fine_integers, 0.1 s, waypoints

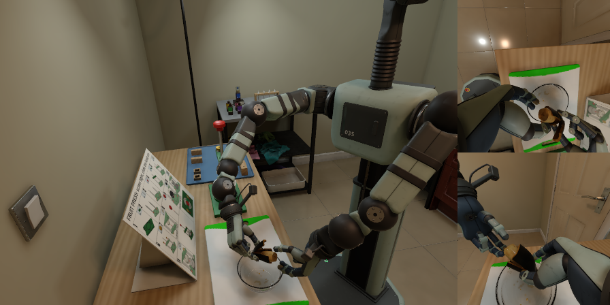R 600 16 957, -39 59 -70, 86 51 -4, 11, tips 13 23 105, 12 55 106, 6 38 53, -8 36 48. L 577 79 976, 32 -90 -30, 10 -29 95, 37, tips 12 -14 104, 20 -64 105, 5 -64 105, -8 -34 56. Base. Camera 931 418 1529, -49 -75 -45, -81 58 -7
60004,1634,95693,-12044,-20748,-4459,1107,1271,2290,10454,1243,5508,10607,574,3806,5348,-820,3608,4765,57663,7920,97620,18564,3184,2427,3711,1248,-1440,10448,1969,-6424,10528,500,-6398,10518,-845,-3376,5576,0,0,0

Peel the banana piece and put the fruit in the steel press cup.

60004,1692,95715,-12036,-20777,-4481,0,1278,3177,10251,1386,4539,10364,574,3734,5318,-814,3517,4757,57957,7637,97500,18477,4418,1240,3650,1255,-1401,10448,1971,-6408,10528,502,-6390,10521,-922,-3374,5559,12,26,1
